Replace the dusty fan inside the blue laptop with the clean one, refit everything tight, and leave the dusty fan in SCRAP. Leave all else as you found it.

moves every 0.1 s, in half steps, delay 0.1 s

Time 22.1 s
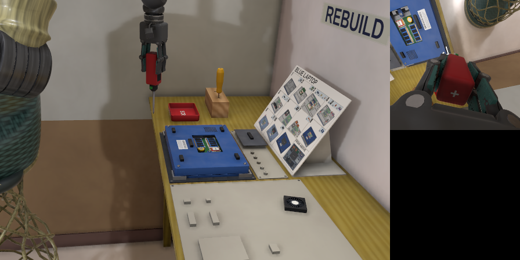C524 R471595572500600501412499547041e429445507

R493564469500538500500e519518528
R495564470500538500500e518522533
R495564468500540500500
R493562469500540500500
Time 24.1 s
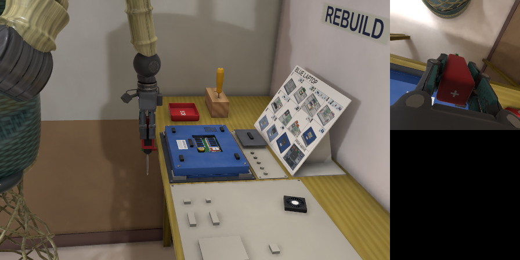C524 R470641551500600501485499599041e449466530

R511496502
R509496502
R504498501
hold
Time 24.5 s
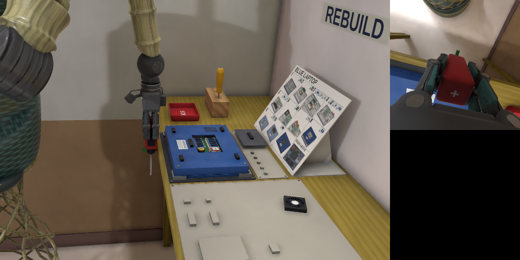C524 R472641551501600501485499599041e449467529

hold
hold
R489486498
R482472500500498500500
R490448511500488500500
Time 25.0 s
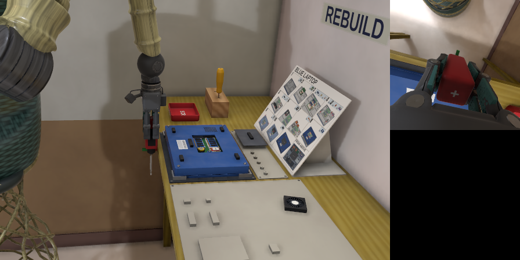C524 R471639551501600501485499599041e446464528

R506428519500478500500
R518412527500474500500
R521404528500470500500
R519398530498470500500
